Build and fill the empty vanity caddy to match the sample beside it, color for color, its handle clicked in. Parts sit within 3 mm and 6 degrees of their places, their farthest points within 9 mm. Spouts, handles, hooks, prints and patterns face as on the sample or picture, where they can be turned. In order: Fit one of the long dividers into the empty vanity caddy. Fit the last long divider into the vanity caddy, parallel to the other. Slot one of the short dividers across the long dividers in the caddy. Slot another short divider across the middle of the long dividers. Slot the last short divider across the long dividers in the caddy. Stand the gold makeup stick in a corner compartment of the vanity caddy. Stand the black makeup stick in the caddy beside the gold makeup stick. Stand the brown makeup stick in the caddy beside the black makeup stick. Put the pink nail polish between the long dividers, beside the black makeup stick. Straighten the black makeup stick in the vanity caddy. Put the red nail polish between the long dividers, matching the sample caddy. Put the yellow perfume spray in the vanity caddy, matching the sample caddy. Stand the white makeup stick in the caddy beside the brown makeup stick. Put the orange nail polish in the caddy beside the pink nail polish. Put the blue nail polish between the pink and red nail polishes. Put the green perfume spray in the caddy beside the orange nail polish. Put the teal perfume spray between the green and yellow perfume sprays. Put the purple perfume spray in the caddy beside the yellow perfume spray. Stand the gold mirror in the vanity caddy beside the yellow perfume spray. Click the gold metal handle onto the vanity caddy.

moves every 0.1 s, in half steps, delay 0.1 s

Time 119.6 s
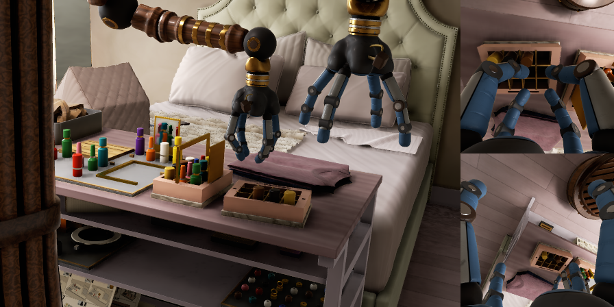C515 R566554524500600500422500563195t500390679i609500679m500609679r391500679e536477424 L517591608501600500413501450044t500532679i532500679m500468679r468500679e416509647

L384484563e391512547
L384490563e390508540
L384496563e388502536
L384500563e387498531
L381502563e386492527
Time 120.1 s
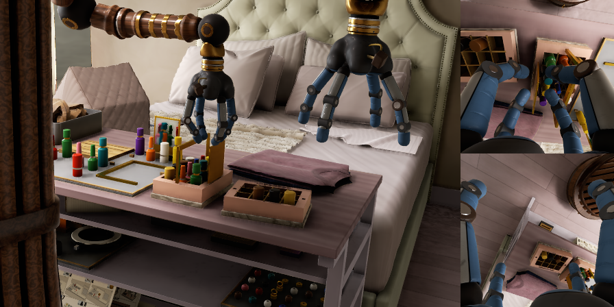C515 R566554524500600500422500563195t500390679i609500679m500609679r391500679e536477424 L486587624501600500413501450044t500532679i532500679m500468679r468500679e383511658

L380502564e381486523
L377506567e380480516
L377508567e380474510
L379510565e383470505
L379512565e384466500
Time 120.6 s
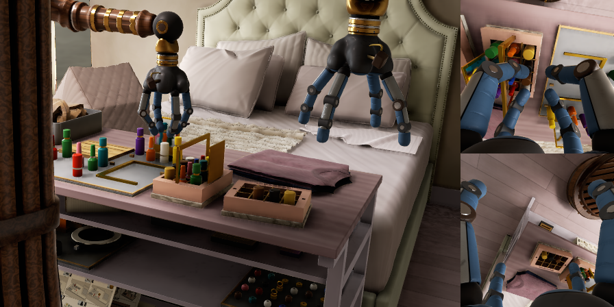C515 R566554524500600500422500563195t500390679i609500679m500609679r391500679e536477424 L454589642501600500413501450044t500532679i532500679m500468679r468500679e348505662

L379514565e388462493
L380514564e394458488
L380518564e398458483
L380520564e405458479
L384522563e415460475
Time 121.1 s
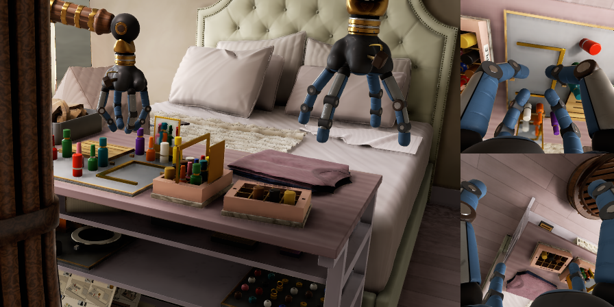C515 R566554524500600500422500563195t500390679i609500679m500609679r391500679e536477424 L421593660500600500413500450044t500532679i532500679m500468679r468500679e318494657

L388524561e425462473
L398528554e439470476
L411528547e453478479
L429528537e467486482
L446530528e480494486
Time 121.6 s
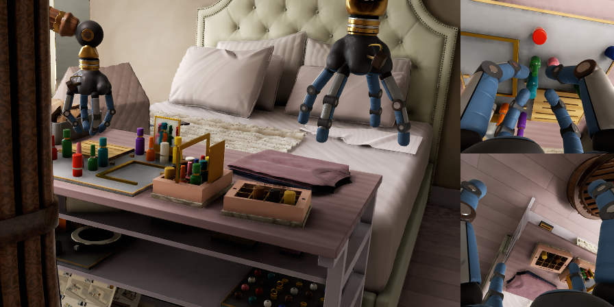C515 R565554524500600500422500563195t500390679i609500679m500609679r391500679e536477424 L394600675500600500413500450044t500532679i532500679m500468679r468500679e301486650

L465526518
L483520509
L493512501
hold
L499500499
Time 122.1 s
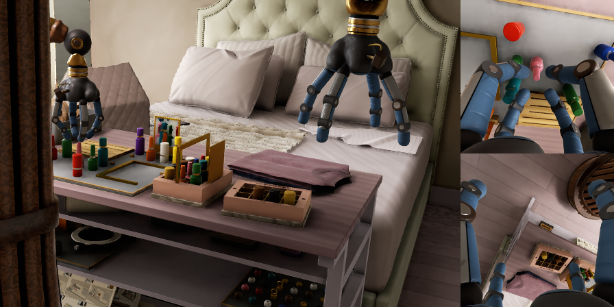C515 R566554524500600500422500563195t500390679i609500679m500609679r391500679e536477424 L387606678500600500413500450044t500532679i532500679m500468679r468500679e300487648

hold
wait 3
L501500499
hold
hold
L499512499m500501500r501500500
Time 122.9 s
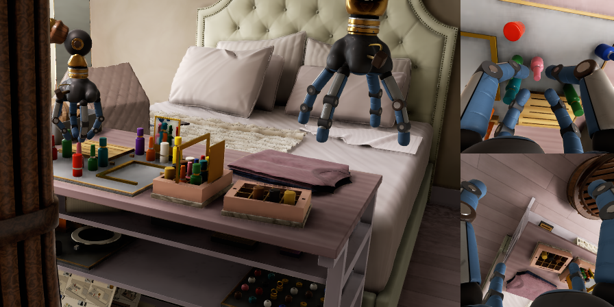C515 R566554524500600500422500563195t500390679i609500679m500609679r391500679e536477424 L388607678500600500413500450044t500532679i532500679m500468679r468500679e301487649

L499526499t500496500i496500500m500505500r505500500
L499530499
L499526499t500496500i495500500m500505500r505500500
L499520499t500496500i495500500m500506500r505500500
L499512499t500496500i495500500m500506500r505500500
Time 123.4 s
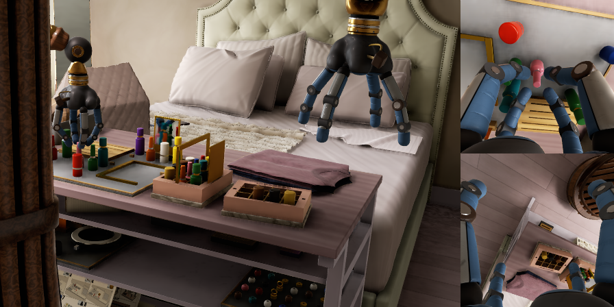C515 R566554524500600500422500563195t500390679i609500679m500609679r391500679e536477424 L388613678500600500413500450035t500528679i528500679m500473679r473500679e303491648

L497506500t500496500i495500500m500506500r505500500
Lt500496500i495500500m500506499r505500500
Lt500496500i495500500m500506500r505500500
Lt500496500i495500500m500506500r505500500
Lt500496500i495500500m500505500r506500500
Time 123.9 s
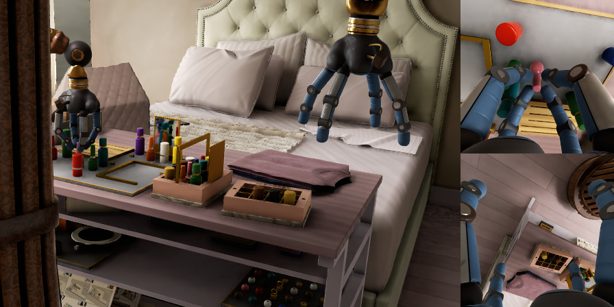C515 R566554524500600500422500563195t500390679i609500679m500609679r391500679e536477424 L388615678500600500413500450021t500522679i521500679m500482679r480500679e303492648

Lt500496501i495500500m500506500r506500500
Lt500495500i494500499m500506499r506500499
Lt500495500i494500500m500506500r506500500
L499496499t500497498i496500497m500505497r505500497
L499486499t500492495i488500493m500513492r513500492
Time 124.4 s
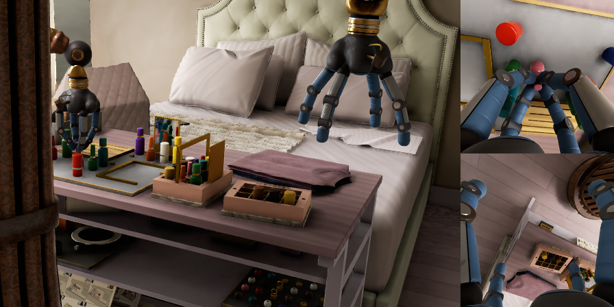C515 R566554524500600500422500563195t500390679i609500679m500609679r391500679e536477424 L388614678500600500413500450011t500517680i516500680m500487681r485500680e303491648

L499472499t500486491i480500486m500521485r521500486
L499448499t500485491i478500486m500523485r522500486
L500430497
L500424497e484458513
L507428496e490460516
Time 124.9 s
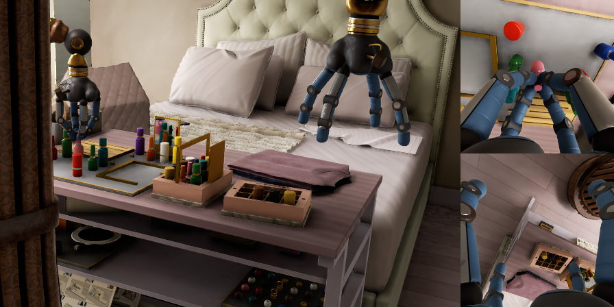C515 R565554524500600500422500563195t500390679i609500679m500609679r391500679e536477424 L388602678500600500414500450008t500516678i514500678m500488679r487500679e298484649

L530436484e507476521
L558442473e527494527
L585448460e550510535
L605454452e569520544
L613462446e584528546
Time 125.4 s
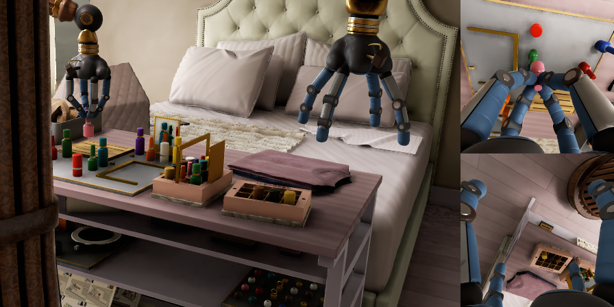C515 R565554524500600500422500563195t500390679i609500679m500609679r391500679e536477424 L403585671500600500414500450008t500516678i514500678m500488679r487500679e307483657

L616466446e595532544
L616470446e602534539
L614476445e609534535
L614480445e617532529
L617480445e622530522
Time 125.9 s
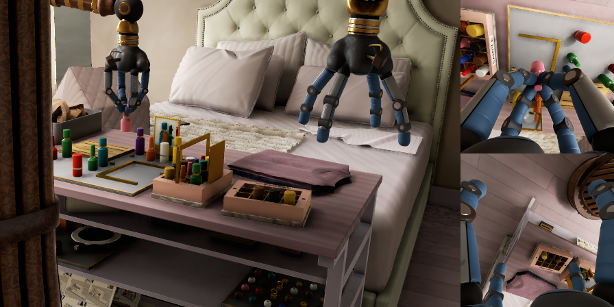C515 R566554524500600500422500563195t500390679i609500679m500609679r391500679e536477424 L435577657499600500414499450008t500516678i514500678m500488679r487500679e336491667

L617482445e624526517
L616486446e626524510
L616488443e629520501
L614488445e629514495
L616490446e629510487
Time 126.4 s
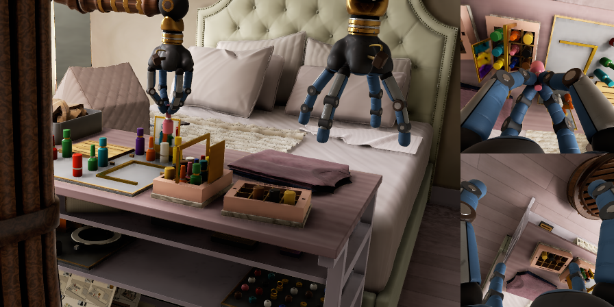C515 R566554524500600500422500563195t500390679i609500679m500609679r391500679e536477424 L468573642499600500414499450008t500516678i514500678m500488679r487500679e372497669

L616492446e627506480
L616496446e627500474
L616498446e624496469
L617500447e622492460
L617504447e620488453
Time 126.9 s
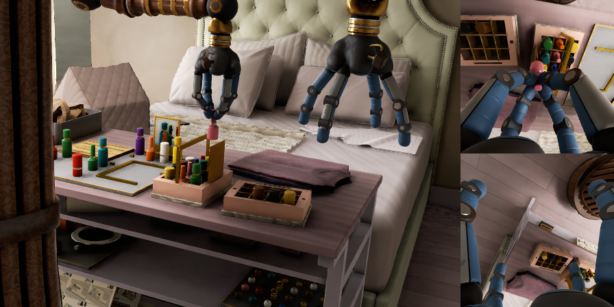C515 R566554524500600500422500563195t500390679i609500679m500609679r391500679e536477424 L501572627498600500414499450008t500516678i514500678m500488679r487500679e407497661

L614510447e617486445
L613514449e610486437
L602518454e599486435
L588526463e583490436
L562536474e561496445
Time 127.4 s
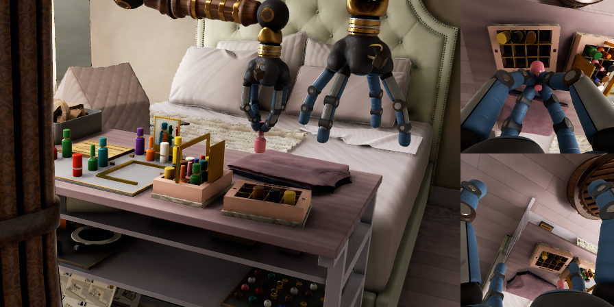C515 R566554524500600500422500563195t500390679i609500679m500609679r391500679e536477424 L532577613498600500414498450008t500516678i514500678m500488679r487500679e436493644

L541546484
L518558496
L503570503
L497568506
L496556504
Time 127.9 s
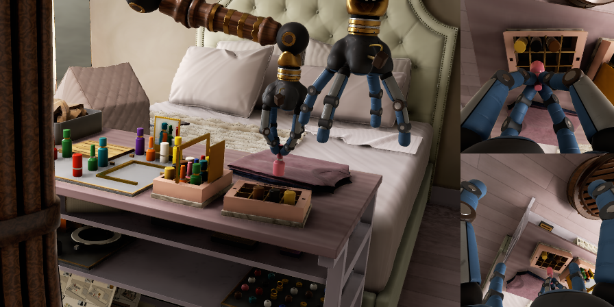C515 R566554524500600500422500563195t500390679i609500679m500609679r391500679e536477424 L540593609499600500414499450008t500516678i514500678m500488679r487500679e442498634

L496538504e507508484
L496524501
L499510501
L497502500
L496498501
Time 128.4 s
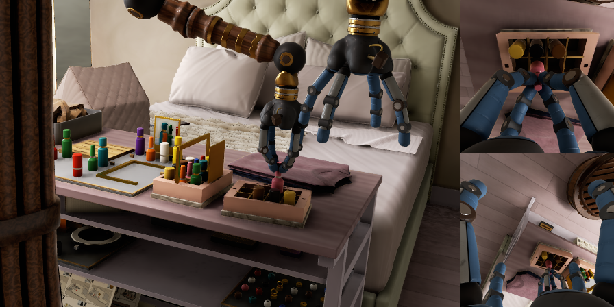C515 R566554524500600500422500563195t500390679i609500679m500609679r391500679e536477424 L540601609500600500413500450008t500516678i514500678m500488679r487500679e443499632

hold
hold
hold
L496496499
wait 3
L496510501
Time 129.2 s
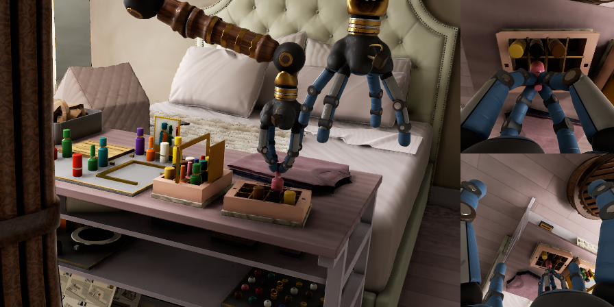C515 R566554524500600500422500563195t500390679i609500679m500609679r391500679e536477424 L540601610500600500414500450008t500516678i514500678m500488679r487500679e442499632

L496524501t500485491i480501487m501521486
L496532501
L496534501
L497530500
L496524499
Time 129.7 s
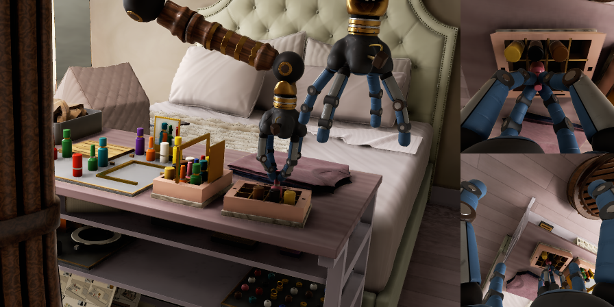C515 R566554524500600500422500563195t500390679i609500679m500609679r391500679e536477424 L540609610500600500413500450008t500516678i514500678m500488679r487500678e443502627

L496516499
L497510500
L497504500
L497502500
hold
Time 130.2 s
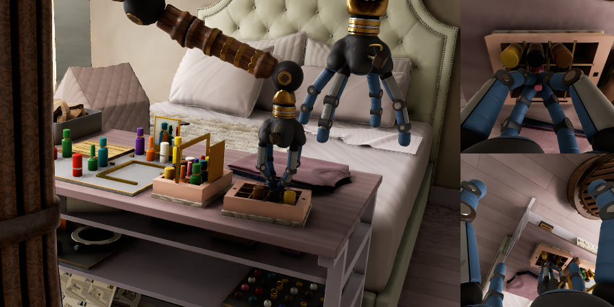C515 R566554524500600500422500563195t500390679i609500679m500609679r391500679e536477424 L540613610500600500413500450008t500516678i514500678m500488679r487500678e444503625

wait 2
L496498499t500492496i489500494m500511494r511500494
L496500499t500499500i499500500m500501500r501500500
L497498500t500501500i501500500m500499500r499500500
Lt500502500i501500500m500499500r498500500
L496498501t500502499i502500499m500498499r498500499
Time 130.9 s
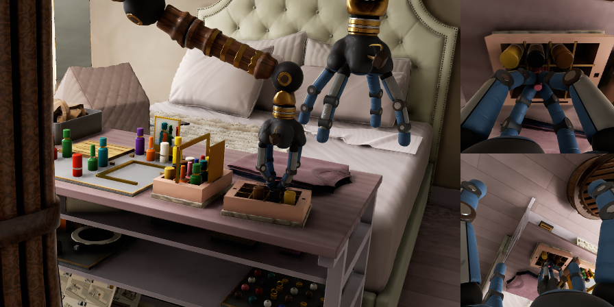C515 R566554524500600500422500563195t500390679i609500679m500609679r391500679e536477424 L540613610500600500413500450012t500518679i517500679m500486679r485500679e444503625

L494494500t500503499i502500499m500498499r497500499
L496486499t500509499i509500499m500488499r490500499
L497476497t500513500i514500500m500483500r485500500e504488507
L494462492i513500501r486500501e503484514
L493456482500498500500e499488516
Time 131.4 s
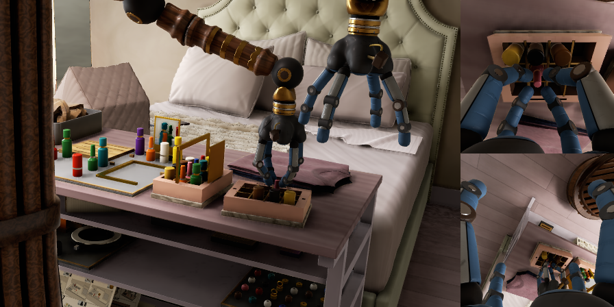C515 R566554524500600500422500563195t500390679i609500679m500609679r391500679e536477424 L540608609500600500414500450039t500530678i528500678m500472678r472500678e443502629

L490468468e501496504
L489486458e504502493
L489506460e507506482
L490520470
L493522482
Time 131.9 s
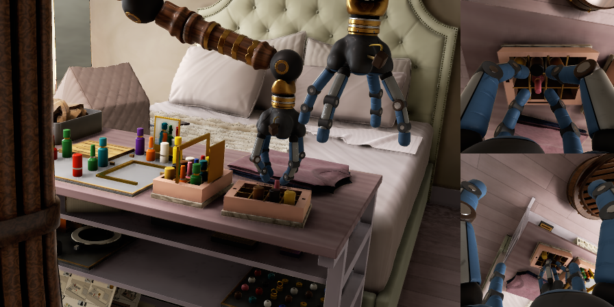C515 R566554524500600500422500563195t500390679i609500679m500609679r391500679e536477424 L538607600500600500414500449044t500532678i531500679m500469679r468500679e442503628

L494518492
hold
hold
hold
L497498500
L497500500t500498500i497500500m500502500r503500500
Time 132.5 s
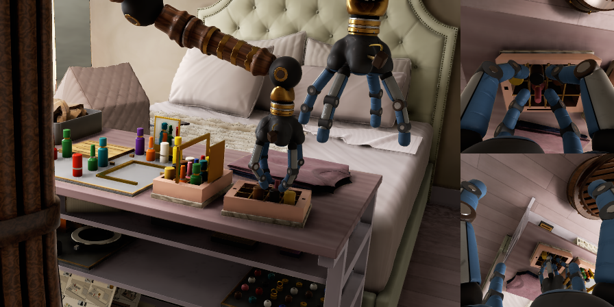C515 R566554524500600500422500563195t500390679i609500679m500609679r391500679e536477424 L537609599500600500414500449044t500532678i532500679m500469679r468500679e442504627

L497512500t500496500i495500500m500505500r505500500
L497524500r505500500
L497526500t500496501i495500500m500505500r506500500
L497520500t500496501i495500500m500505500r506500500
L497512500t500496500i495500500m500505500r506500500
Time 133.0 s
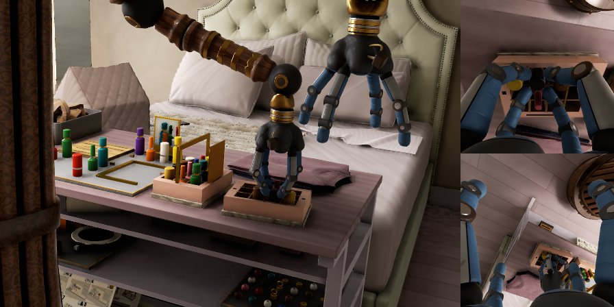C515 R566554524500600500422500563195t500390679i609500679m500609679r391500679e536477424 L538615599500600500414500449033t500527679i525500679m500474679r475500679e443505623

L496506499t500494500i495500500m500505500r506500500
Lt500494500i495500500m500505500r506500500
Lt500495500i500500499m500501500r501500499
Lt500497498i493500497m500506497r508500496
Lt500492495i485500492m500515492r516500491
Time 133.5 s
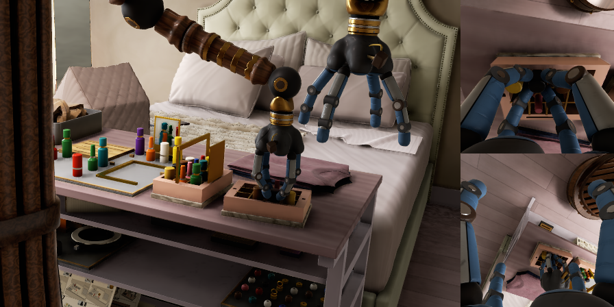C515 R566554524500600500422500563195t500390679i609500679m500609679r391500679e536477424 L538616599500600500414500449025t500522680i523500679m500477680r478500680e443506623

L497498500t500487491i477500487m500523487r524500486
L496494501t500486491i477500487m499522487r524500486
L494494503
L494498503t500487493
hold
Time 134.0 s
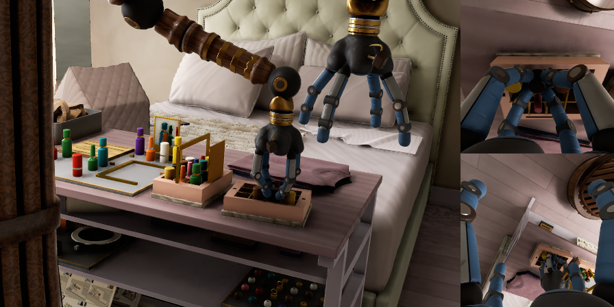C515 R566554524500600500422500563195t500390679i609500679m500609679r391500679e536477424 L537615599500600500414500449023t500521678i521500679m500479678r479500679e443506623

L496502501
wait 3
Lt500490494i483499491m500516491r518500490
L496500499t500496498i494500497m500506497r506500497
Lt500501500i501500500m500499500r499500500
L497498500t500501500i501500500m500499500r499500500
L497498500t500502500i502500500m500498500r498500500
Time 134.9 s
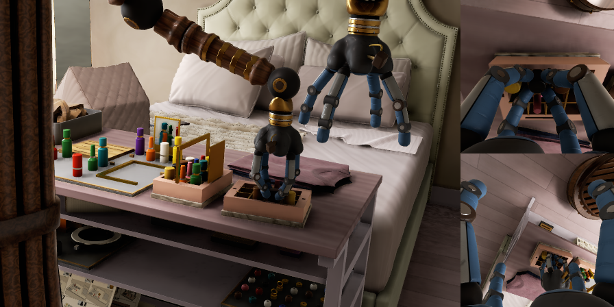C515 R566554524500600500422500563195t500390679i609500679m500609679r391500679e536477424 L537616600500600500414500449026t500523679i523500679m500477679r478500679e443506623

L497494500t500502500i502500500m500498500r498500500
L496484499t500506500i506500500m500494500r493500500
L497468500t500508500i508500500m500492500r491500499e503486514
L497446500t500506500e501480524
L497428500i504500500r496500500e497478528
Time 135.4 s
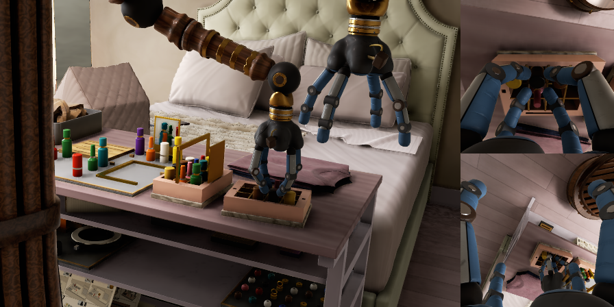C515 R566554524500600500422500563195t500390679i609500679m500609679r391500679e536477424 L537609599500600500414500449041t500531678i530500679m500470679r470500679e442504627

L492426503500502500500e496478530
L484434507e492480531
L462446518499502501500e470490544
L435456534499504501500e446500560
L408466550499506501500e420508570
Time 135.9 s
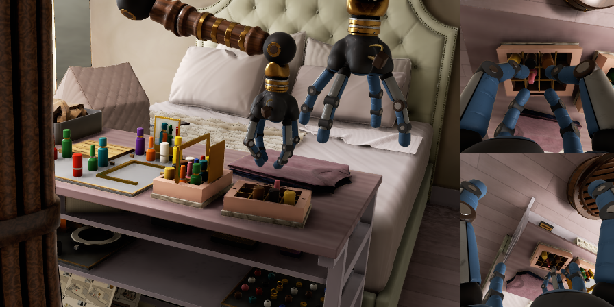C515 R566554524500600500422500563195t500390679i609500679m500609679r391500679e536477424 L530593604501600500413501451044t500532679i532500679m500469679r468500679e433501641

L390474560499506501500e403510570
L380482564499506501500e394510567
L380488564500506503500e391506558
L380492564500506503500e390502551
L380494564500506503500e387496546
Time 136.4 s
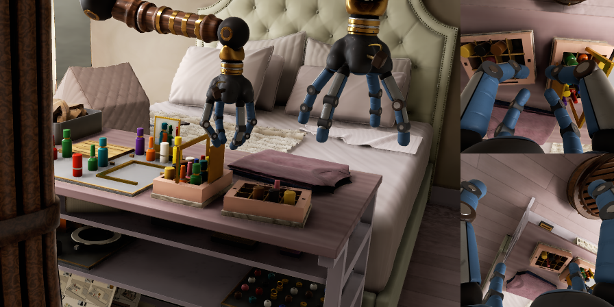C515 R566554524500600500422500563195t500390679i609500679m500609679r391500679e536477424 L499588621502600500410501456044t500532678i532500679m500469679r468500679e401503659

L380498564500506503500e387492540
L380500564500506503500e386486536
L379502565500508503500e386482530
L379504565500508503500e384476523
L380504567500506503500e384470517
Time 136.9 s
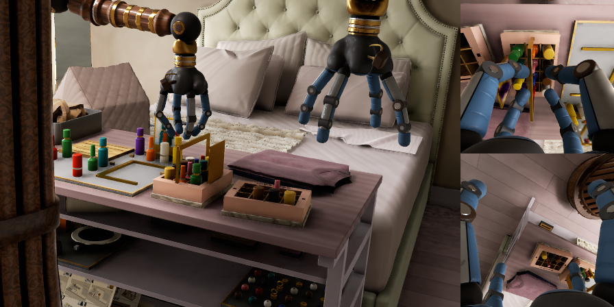C515 R566554524500600500422500563195t500390679i609500679m500609679r391500679e536477424 L467588638501600500407501462044t500532679i532500679m500469679r468500679e367499668

L381504565500506503500e387466512
L381506565500506503500e387464506
L380508564499506501500e391460499
L380510564499506501500e394456493
L381510563499508501500e400454488
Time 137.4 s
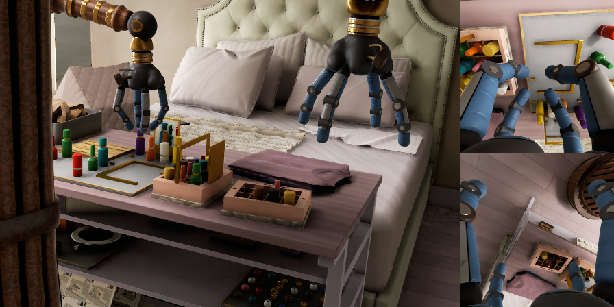C515 R566554524500600500422500563195t500390679i609500679m500609679r391500679e536477424 L434590656501600500405501468044t500532678i532500679m500469679r468500679e335489668

L381510563499506501500e405452485
L381512565501506501500
L383514564501506501500
L383514561500506500500
L384516563500506500500
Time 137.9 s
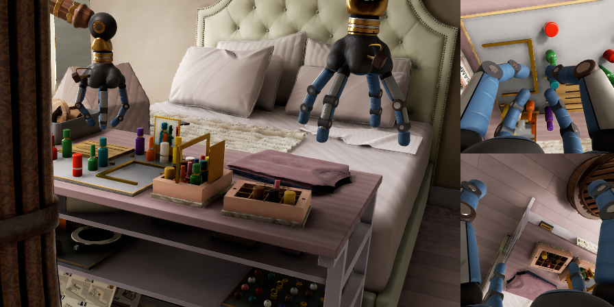C515 R566554524500600500422500563195t500390679i609500679m500609679r391500679e536477424 L402593673501600500403501474044t500532679i532500679m500469679r468500679e309477661

L384518563499506501500e443456478
L386520561500506503500
L391522558501506501500
L405524550500506500500
L418524543500504500500
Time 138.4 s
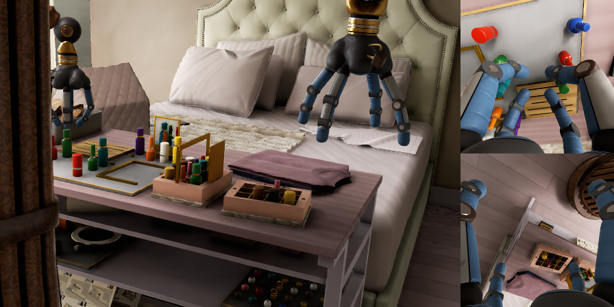C515 R565554524500600500422500563195t500390679i609500679m500609679r391500679e536477424 L373600689500600499402500480044t500532679i532500679m500469679r468500679e296468654

L436524533e487496490
L451522524501502501500e496500496
L470520516e500506497
L486518506e504512499
L494510500e503506500
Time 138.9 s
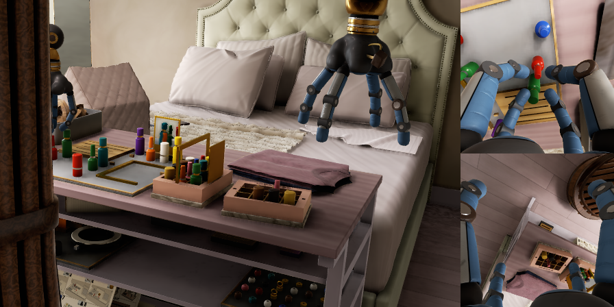C515 R565554524500600500422500563195t500390679i609500679m500609679r391500679e536477424 L361606695500600499402500482044t500532679i532500679m500469679r468500679e294469652

hold
hold
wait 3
L501500499
hold
L501498499
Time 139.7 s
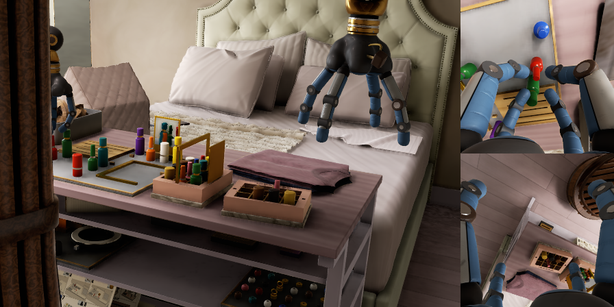C515 R565554524500600500422500563195t500390679i609500679m500609679r391500679e536477424 L361607695500600500402500482044t500532679i532500679m500469679r468500679e294469652

hold
hold
L499514499501502499500t500498500i497500500m500503500r503500500
L500526497t500496500i495500500m500505500r505500500
L500530497r506500500
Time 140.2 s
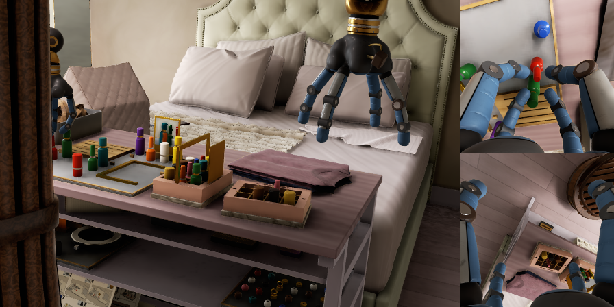C515 R565554524500600500422500563195t500390679i609500679m500609679r391500679e536477424 L361609696500600500402500483040t500530679i530500679m500470679r470500679e295471652

L500528497t500496500i495500500m500505500r506500500
L499520499t500496501i495500500m500505500r506500500
L499512499t500496501i495500500m500505500r506500500
Lt500495500i495500500m500505500r506500500
Lt500494500i495500500m500505500r506500500
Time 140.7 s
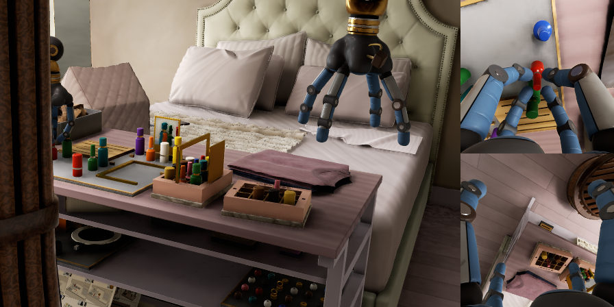C515 R565554524500600500422500563195t500390679i609500679m500609679r391500679e536477424 L361615696500600500402500483027t500524679i523500679m500477679r479500679e296475652

Lt500494500i495500500m500505500r506500500
Lt500495500i494500500m500506500r506500500
Lt500494499i494500499m500506499r507500499
Lt500494499i494500499m500506499r507500499
Lt500495500i499500500m500506500r502500499
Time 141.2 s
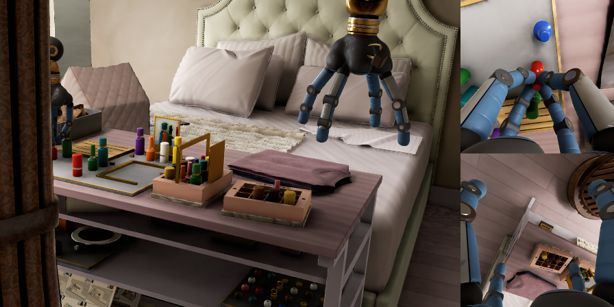C515 R565554524500600500422500563195t500390679i609500679m500609679r391500679e536477424 L361614696500600500402500483012t500515679i517500679m501484679r486500680e296475652

Lt500497498i494500497m499505497r507500496
L499498499t500492495i485500492m499513492r515500491
L499488499t500486491i478500486m500521486r523500486
L500472497t500486491i477500486m500521486r523500485
L507454493i478500486
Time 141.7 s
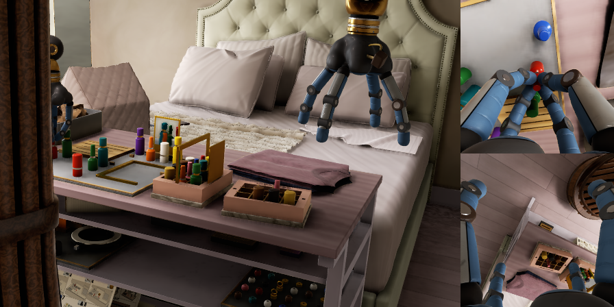C515 R565554524500600500422500563195t500390679i609500679m500609679r391500679e536477424 L361612695500600500402500482008t500514678i515500679m500486678r487500679e295473651

L520442489500498500500e494464511
L547438476r522500486e503468517
L572440462500496500500e516482521
L592444450500494500500e526492525
L605448446499492499500
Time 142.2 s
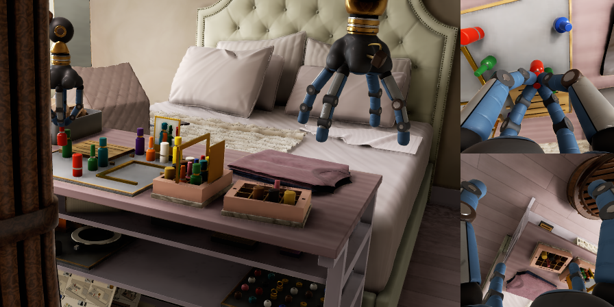C515 R565554524500600500422500563195t500390679i609500679m500609679r391500679e536477424 L376596688500600501402501479008t500514678i515500679m500487678r488500679e296466655

L610454443497494500500
L610460440499494501500
L612464439500492500500
L613466440500492500500m500519488e572528538
L613468440499494499500e582528539
